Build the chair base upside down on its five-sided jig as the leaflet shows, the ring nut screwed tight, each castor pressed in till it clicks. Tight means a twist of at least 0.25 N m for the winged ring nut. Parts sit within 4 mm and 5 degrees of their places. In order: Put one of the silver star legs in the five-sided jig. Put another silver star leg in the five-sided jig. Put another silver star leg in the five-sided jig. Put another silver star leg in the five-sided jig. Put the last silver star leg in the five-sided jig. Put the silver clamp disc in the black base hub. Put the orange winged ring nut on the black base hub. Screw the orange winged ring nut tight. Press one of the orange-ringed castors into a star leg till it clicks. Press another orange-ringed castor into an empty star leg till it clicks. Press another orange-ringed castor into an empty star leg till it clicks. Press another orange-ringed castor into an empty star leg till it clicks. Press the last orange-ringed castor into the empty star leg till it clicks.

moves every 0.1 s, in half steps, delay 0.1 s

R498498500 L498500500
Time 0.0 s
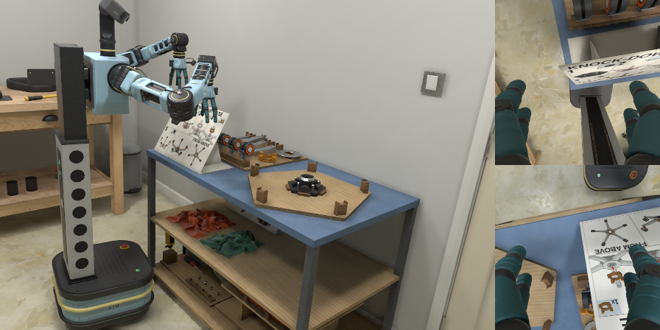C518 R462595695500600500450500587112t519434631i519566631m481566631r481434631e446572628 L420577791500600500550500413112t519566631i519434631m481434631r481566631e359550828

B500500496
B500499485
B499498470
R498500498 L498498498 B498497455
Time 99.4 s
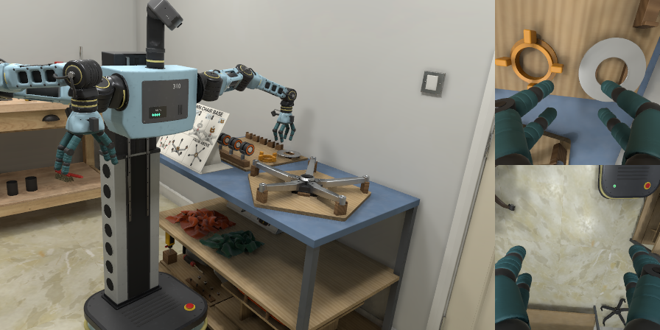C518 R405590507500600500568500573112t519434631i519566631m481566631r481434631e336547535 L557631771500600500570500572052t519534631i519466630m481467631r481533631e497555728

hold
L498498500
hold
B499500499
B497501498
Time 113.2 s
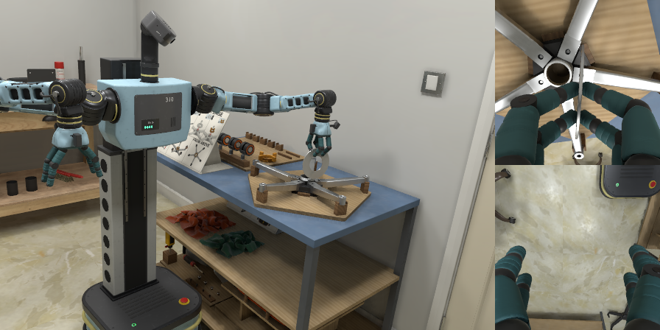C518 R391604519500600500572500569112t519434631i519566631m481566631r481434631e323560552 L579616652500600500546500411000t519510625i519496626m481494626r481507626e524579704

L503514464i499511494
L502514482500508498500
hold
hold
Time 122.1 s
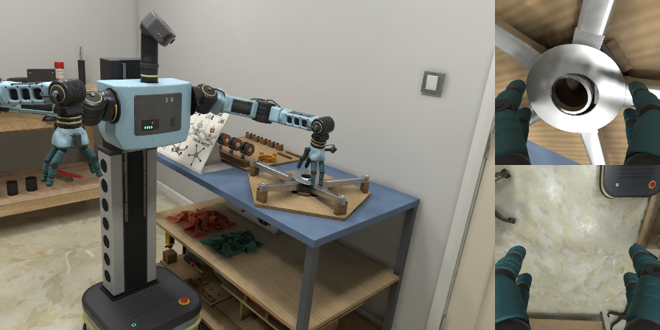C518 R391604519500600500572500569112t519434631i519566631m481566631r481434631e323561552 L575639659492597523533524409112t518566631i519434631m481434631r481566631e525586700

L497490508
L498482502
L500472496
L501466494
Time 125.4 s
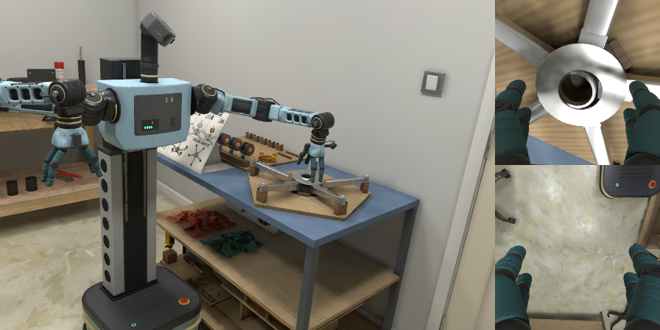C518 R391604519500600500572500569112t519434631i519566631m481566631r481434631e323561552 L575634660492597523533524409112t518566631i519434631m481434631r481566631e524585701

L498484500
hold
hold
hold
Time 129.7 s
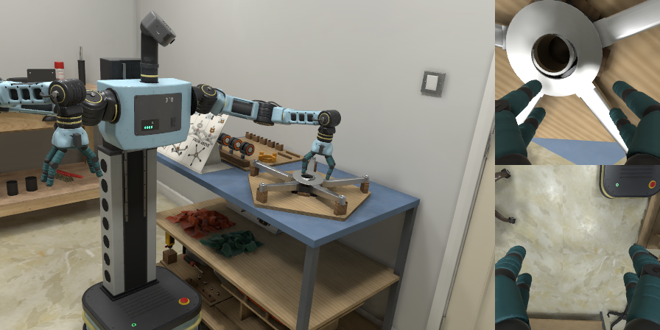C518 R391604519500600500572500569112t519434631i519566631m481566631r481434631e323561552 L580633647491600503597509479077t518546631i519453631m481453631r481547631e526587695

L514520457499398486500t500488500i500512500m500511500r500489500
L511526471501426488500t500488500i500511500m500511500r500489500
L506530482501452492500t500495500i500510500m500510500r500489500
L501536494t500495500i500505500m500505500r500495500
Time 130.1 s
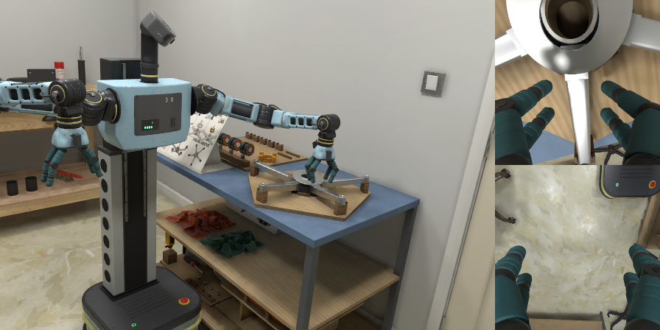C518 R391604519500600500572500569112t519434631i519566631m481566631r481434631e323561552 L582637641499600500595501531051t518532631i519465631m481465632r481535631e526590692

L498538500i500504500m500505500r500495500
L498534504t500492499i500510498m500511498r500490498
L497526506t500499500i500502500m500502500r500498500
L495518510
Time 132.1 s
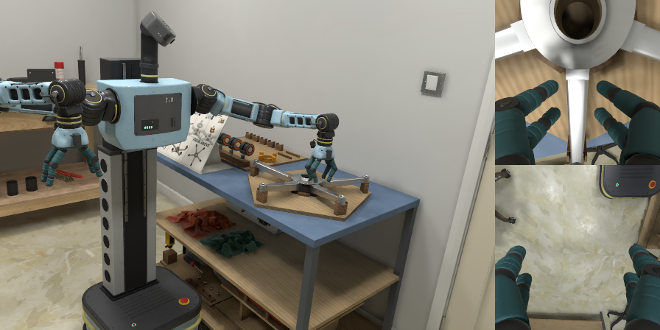C518 R390604519500600500572500569112t519434631i519566631m481566631r481434631e323561552 L582635641500600500593500537042t518529631i519471631m481471631r481529631e526590693

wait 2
R498496502e500498498 L500494502e500496498
R498482502e500484498 L500482502e500484498
R498464502e500468498 L498462502e500466498
R498444502e502454496 L498444502e500452498
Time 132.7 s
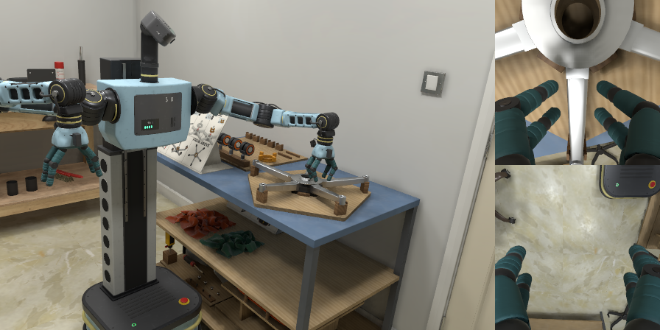C518 R390603519500600500572500569112t519434631i519566631m481566631r481434631e323560552 L582634641500600500593500537042t518529631i519471631m481471631r481529631e526589693

R498432502e503448494 L498432502e500442498
R498432502e502444496 L498432502e500440498
R500436500e502442496 L498436500e500440498
R500446500e502442498 L498446500e500444498
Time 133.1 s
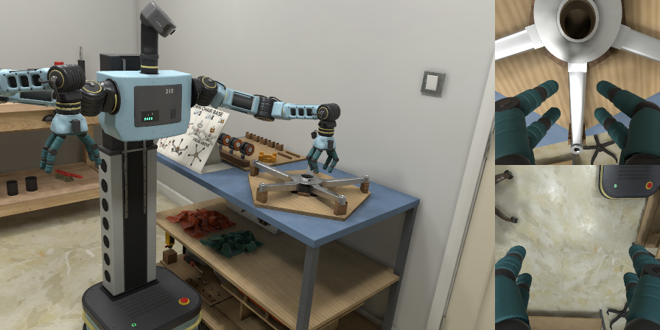C518 R390593519500600500572500569112t519434631i519566631m481566631r481434631e323553552 L582625641500600500593500537042t518529631i519471631m481471631r481529631e526580693

R498462500e500448500 L500462500e500452498
L500478502
R498492502
hold
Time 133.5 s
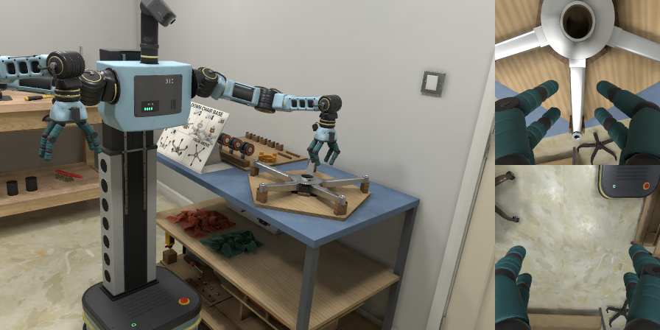C518 R390586519500600500572500569112t519434631i519566631m481566631r481434631e323544552 L582618641500600500593500537042t518529631i519471631m481471631r481529631e526572693

hold
L493500513500496500500
L487502529500492500500
L477508560500484500500
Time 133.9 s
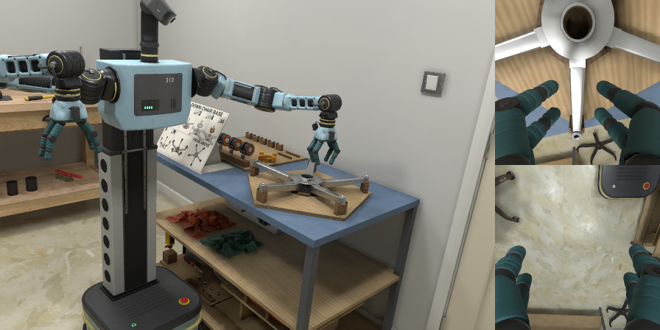C518 R391586519500600500572500569112t519434631i519566631m481566631r481434631e323544552 L582618642500600500592500538042t518529631i519471631m481471631r481529631e526572693

L466510591500478500500
L455516626500468500500
L444520650500462500500t500504500i500496500m500496500r500504500
L442520655500460500500
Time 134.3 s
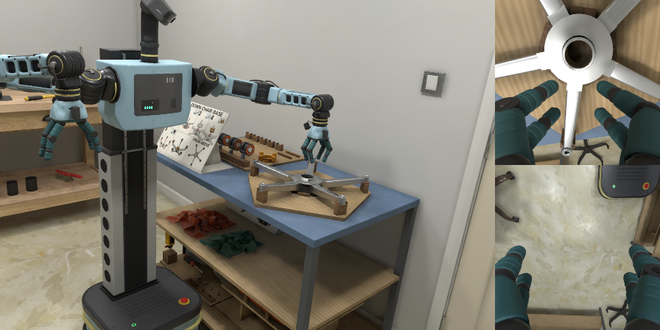C518 R391586519500600500572500569112t519434631i519566631m481566631r481434631e323544552 L577620656501600500587499550042t518529631i519471631m481471631r481529631e522567706

L443516647500462502500t500505500i500495500m500494500r500505500
L451512626500466502500t500511500i500489500m500489500r500511500
L458512609500470502500t500505500i500494500m500494500r500505500
L461512603500472502500t500514500i500485500m500486500r500515500
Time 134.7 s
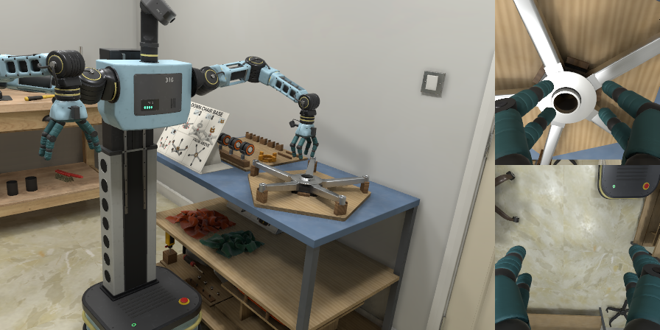C518 R390586519500600500572500569112t519434631i519566631m481566631r481434631e323544552 L568624679501600500575499566058t518537631i519464631m481463631r481536632e511544721

L460514607500472502500m500489500
L453516626500468502500
L445518646500462500500e440448525
L439520663500458500500
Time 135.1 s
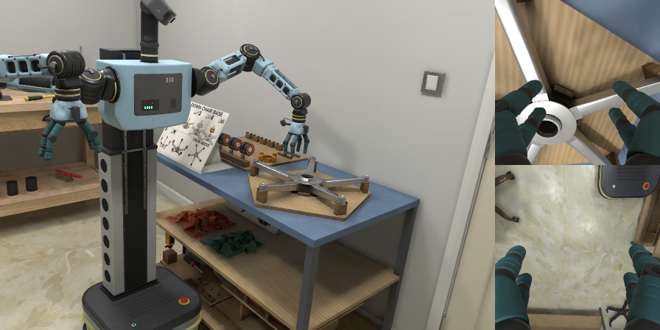C518 R391586519500600500572500569112t519434631i519566631m481566631r481434631e323544552 L562626696500600500563500577080t518548631i519452631m481452631r481548632e504533725

L436522671500456500500
L436524675500456500500
L436524675502456500500
L437524669502456500500
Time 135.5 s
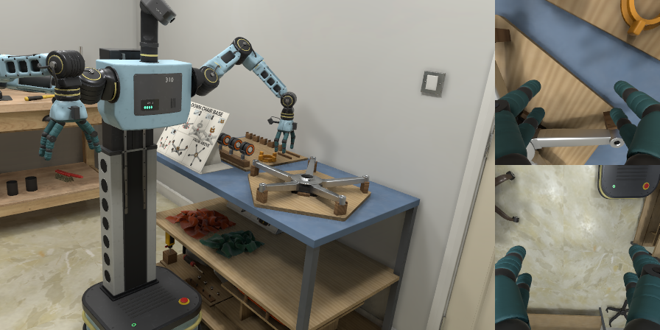C518 R390586519500600500572500569112t519434631i519566631m481566631r481434631e323544552 L552630723501600499543501590081t518549631i519451631m481451631r481549632e494526729

L439522663502458502500e461514527
L445522646502462502500
L451524626502466500500
L461526597502474500500
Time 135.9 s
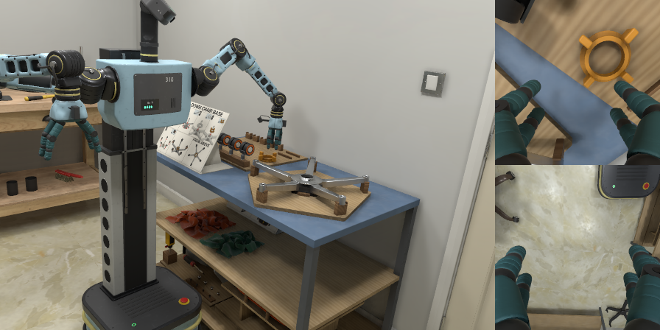C518 R390586519500600500572500569112t519434631i519566631m481566631r481434631e323543552 L542634748500600499522501598081t518549631i519451631m481451631r481549632e487528733

L474524570502482500500
L484522541502490500500
L492518521
hold
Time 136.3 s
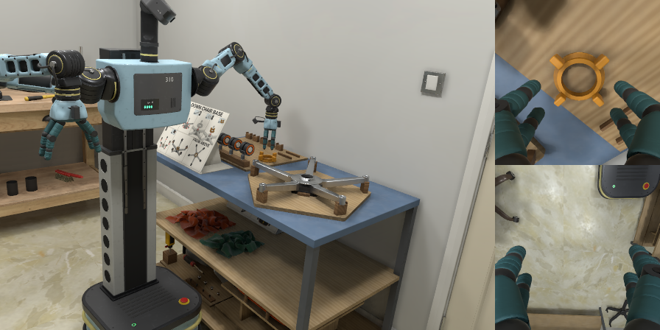C518 R390586519500600500572500569112t519434631i519566631m481566631r481434631e323543552 L538638759500600499512501599081t518549631i519451631m481451631r481549632e486532735

hold
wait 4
L500500498
hold
hold
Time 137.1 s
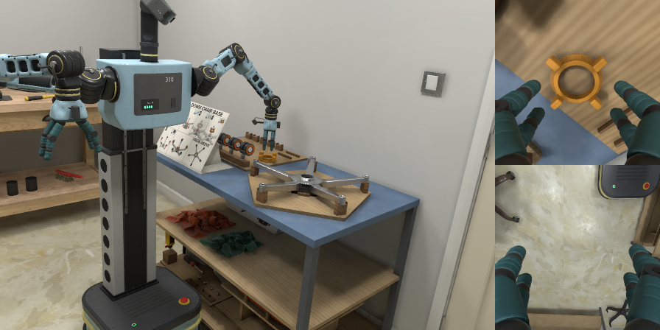C518 R390586519500600500572500569112t519434631i519566631m481566631r481434631e323543552 L538639760500600500511500599081t518549631i519451631m481451631r481549632e486533735

L500504498
L498512498
L498526498
L498538498
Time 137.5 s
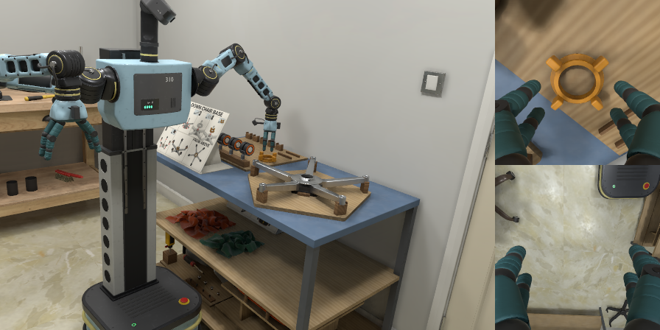C518 R390586519500600500572500569112t519434631i519566631m481566631r481434631e323543552 L538640760500600500511500599081t518549631i519451631m481451631r481549632e487533735

L500550498
L500558500
L500554500
L500546500
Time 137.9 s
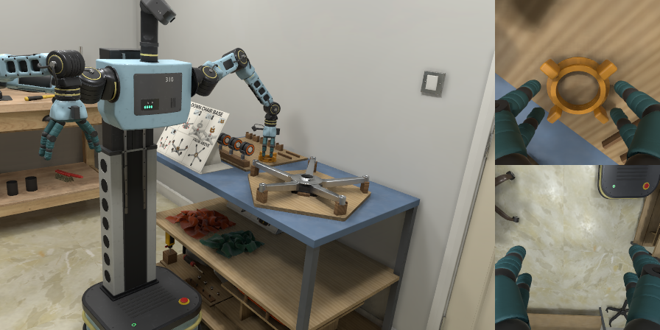C518 R390586519500600500572500569112t519434631i519566631m481566631r481434631e323543552 L538648759500600500511500599081t518549631i519451631m481451631r481549632e490538735

L498534500
L498522500
L498512500
hold
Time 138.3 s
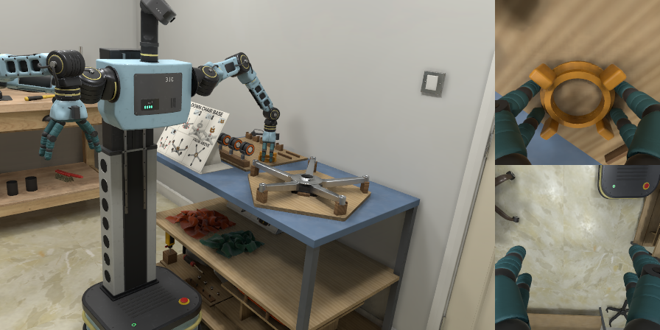C518 R390586519500600500572500569112t519434631i519566631m481566631r481434631e323543552 L538654759500600500511500599081t518549631i519451631m481451631r481549632e493542735

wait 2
Lt500488500i500512500m500511500r500489500
hold
L500496500t501500500i500501500m500501500r500501500
L500494500t500496500i500509500m500509500r500493500
L500482500
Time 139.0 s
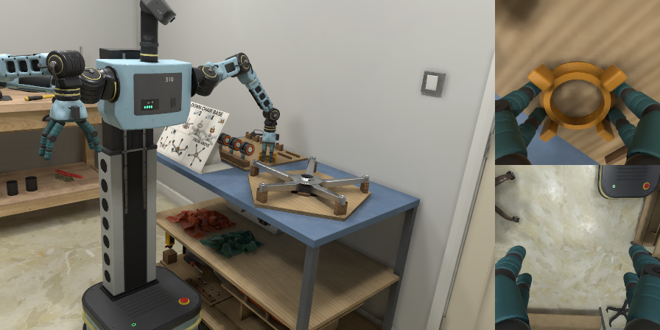C518 R390586519500600500572500569112t519434631i519566631m481566631r481434631e323543552 L538654759500600500511500599076t519546631i519453631m481453631r481547631e493542735

L498468500t500494500i500510500m500510500r500491500e484482505
L498454500t500493500i500510500m500510500r500491500e478472504
L498440500t500491499i500510499m500510499r500489499e472464503
L498440500t500490499i500511499m500511499r500488499e474464502
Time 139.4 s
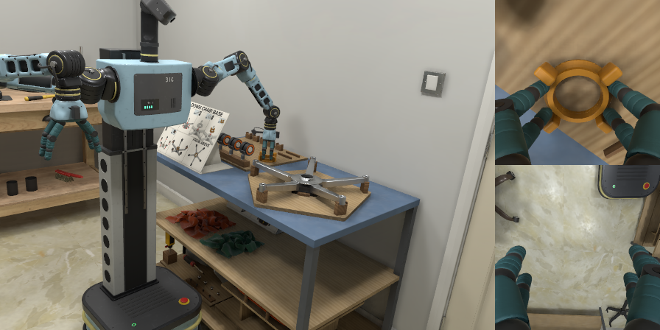C518 R391586519500600500572500569112t519434631i519566631m481566631r481434631e323543552 L538650759500600500511500599062t519541631i519462631m481462631r481539631e491540735

L500446500t500489499i500513498m500513498r500486498
L500462500t500489499i500515498m500515498r500486498
L500478500t500489499i500517497m500516497r500485498
Lt500489499i500518497m500518497r500484498
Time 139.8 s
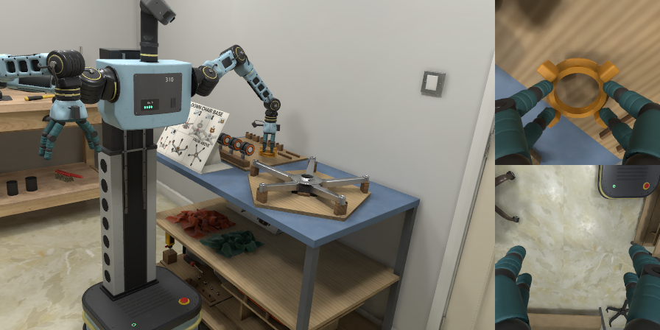C518 R390586519500600500572500569112t519434631i519566631m481566631r481434631e323543552 L538641760501600500511500599055t519536631i519465631m481465631r481535631e487534735

Lt500488498i500519496m500519496r500483497
Lt500487498i500520496m500520496r500482496
Lt500486498i500522495m500521495r500480496
Lt500488498i500519496m500519496r500482496
L498504500t501489499i500517497m500517497r500484497
L500512500t501490499i500515498m500515498r500486498
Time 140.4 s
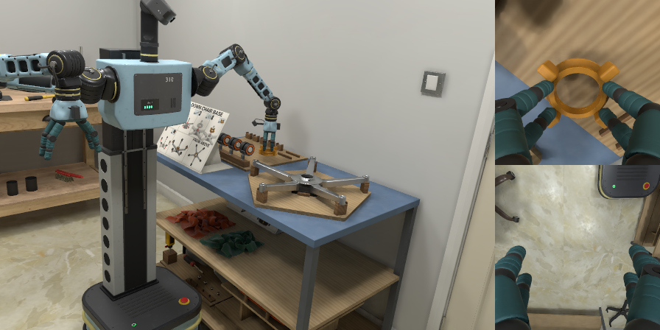C518 R390586519500600500572500569112t519434631i519566631m481566631r481434631e323543552 L538641760500600500511500599053t518535631i519466631m481466631r481534631e487534735

L500524500t501491499i500514498m500514498r500487498
L500534498r500488498
L498536500i500516497m500515497r500487498
L500534500
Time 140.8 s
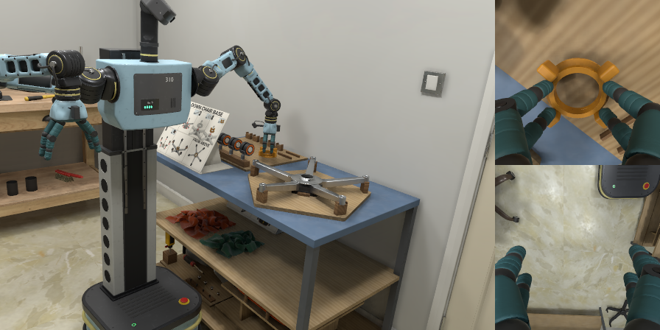C518 R390586519500600500572500569112t519434631i519566631m481566631r481434631e323543552 L538644759500600500511500599054t518535631i519465631m481465631r481535631e488536735

L498524500t500490499i500517497m500516497r500486498
L500516500t500492499i500513498m500512498r500489498
Lt500497500i500504500m500504500r500496500
Lt500501500i500499500m500499500r500501500
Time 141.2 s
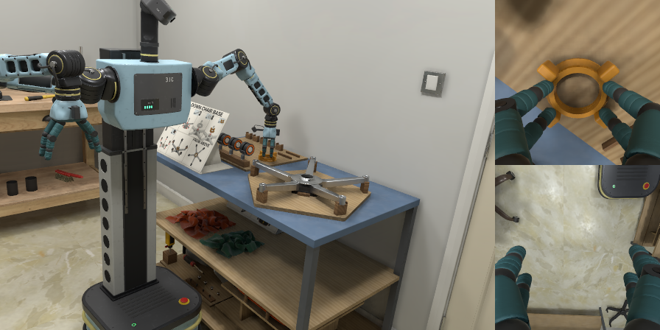C518 R391586519500600500572500569112t519434631i519566631m481566631r481434631e323543552 L538648760500600500511500599054t518535631i519465631m481466631r481535631e490539735

Lt500503500i500497500m500497500r500503500
Lt500505500i500495500m500495500r500505500
Lt500509500i500490500m500490500r500510500
Lt501509500i500490500m500490500
L498500500t500504500i500494500m500494500r500505500
